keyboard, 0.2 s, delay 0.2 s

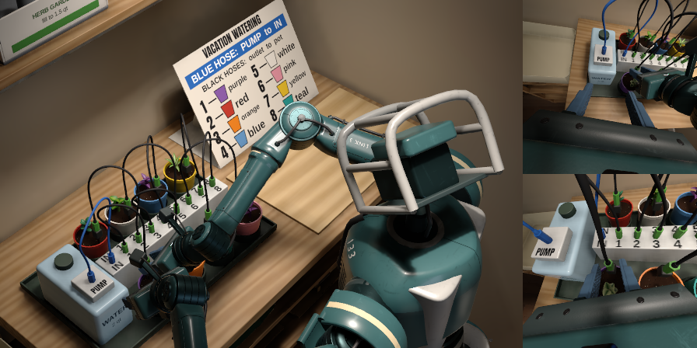R -228 1361 1143, -66 68 32, 43 0 90, 34. L -216 1255 979, -46 70 55, 77 -1 64, 60. Base. Camera 1488, 0 69 72, 100 -1 0

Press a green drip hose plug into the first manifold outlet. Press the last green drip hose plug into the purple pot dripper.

R> d6 r15 s2 L> a1 r16 s2
